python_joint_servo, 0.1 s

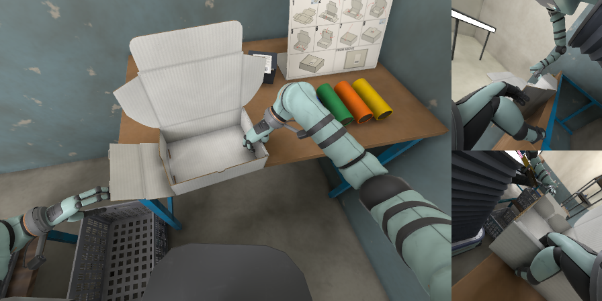R joints 47 27 -30 86 110 -109 -28, 468 -74 821, 1 -2 -100, -30 95 -2, 3, tips 12 24 104, 18 40 104, 3 41 105. L joints -27 35 21 111 150 -80 -70, 280 323 837, 40 -60 -69, -38 58 -72, 56, tips 13 -5 104, 18 -73 106, 4 -73 105. Torso joints 227. Base. Head 2 50. Camera 140 3 1336, 53 2 -85, 3 -100 0
right.servo_j([0.825, 0.464, -0.528, 1.506, 1.927, -1.900, -0.491])
right.gripper.move(0.003)
right.move_thumb(0.012, 0.024, 0.104)
right.move_index(0.018, 0.040, 0.104)
right.move_middle(0.003, 0.041, 0.105)
left.servo_j([-0.471, 0.604, 0.365, 1.935, 2.615, -1.393, -1.221])
left.gripper.move(0.056)
left.move_thumb(0.013, -0.005, 0.104)
left.move_index(0.018, -0.073, 0.106)
left.move_middle(0.004, -0.073, 0.105)
torso.move(0.227)
base.move(0.000, 0.000, 0.000)
head.move(0.030, 0.870)

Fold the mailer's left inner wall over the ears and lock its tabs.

right.servo_j([0.819, 0.459, -0.527, 1.497, 1.921, -1.896, -0.502])
right.gripper.move(0.000)
right.move_thumb(0.016, 0.052, 0.092)
right.move_index(0.016, 0.027, 0.096)
right.move_middle(0.004, 0.029, 0.098)
left.servo_j([-0.466, 0.712, 0.374, 2.059, 2.538, -1.309, -1.089])
left.gripper.move(0.057)
left.move_thumb(0.012, -0.004, 0.104)
left.move_middle(0.004, -0.074, 0.105)
